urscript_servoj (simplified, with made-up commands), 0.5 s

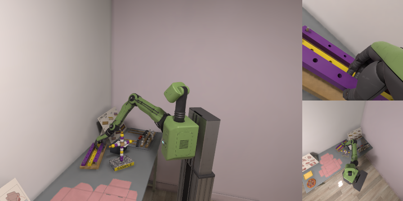R joints -56 125 95 -14 134, 524 -461 80, 5 -1 -100, 98 -20 5, 24, tips 15 27 125, 24 66 125, 6 66 125, -10 44 55. Torso joints 656. Base. Camera 486 962 895, -25 -93 -26, -97 24 6
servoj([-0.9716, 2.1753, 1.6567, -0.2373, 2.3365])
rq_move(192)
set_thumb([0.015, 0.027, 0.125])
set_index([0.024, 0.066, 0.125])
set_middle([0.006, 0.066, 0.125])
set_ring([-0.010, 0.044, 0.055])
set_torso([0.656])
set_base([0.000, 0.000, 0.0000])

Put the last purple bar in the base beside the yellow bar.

servoj([-0.9995, 2.2021, 1.6248, -0.1996, 2.3587])
rq_move(231)
set_thumb([0.015, 0.039, 0.122])
set_index([0.023, 0.061, 0.124])
set_middle([0.006, 0.060, 0.123])
set_base([0.000, 0.000, -0.0004])
